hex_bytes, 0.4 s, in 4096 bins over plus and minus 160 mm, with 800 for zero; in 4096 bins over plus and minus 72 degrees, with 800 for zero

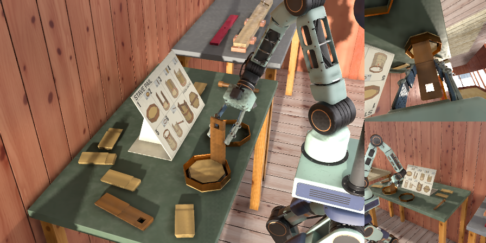R 107 907 1226, -49 61 -63, 80 2 -60, 57. Base. Camera 1856, -2 57 82, 100 3 0

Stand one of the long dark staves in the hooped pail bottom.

8008008008008008006F0800800800
